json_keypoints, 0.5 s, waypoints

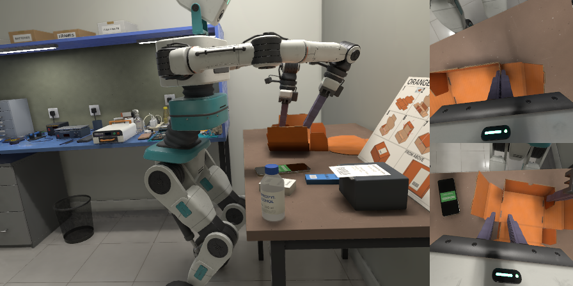R 465 -64 104, -47 0 -88, 0 100 0, 35. L 356 122 47, -15 0 -99, -1 100 0, 2. Base. Camera 492 -1135 303, -32 92 -23, 95 31 -8
{"right": {"points": [522.1, -64.4, 209.4, 465.4, -91.5, 103.5, 465.2, -36.8, 103.8]}, "left": {"points": [374.1, 122.2, 165.6, 355.7, 132.9, 47.0, 355.8, 111.3, 47.0]}, "base": [0.0, 0.0, 0.000]}

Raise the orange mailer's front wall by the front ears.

{"right": {"points": [569.3, -63.2, 161.6, 518.3, -90.9, 53.1, 518.2, -36.2, 52.9]}, "left": {"points": [402.2, 121.8, 155.1, 362.8, 131.6, 41.7, 362.9, 111.6, 41.7]}, "base": [0.0, 0.1, 0.000]}
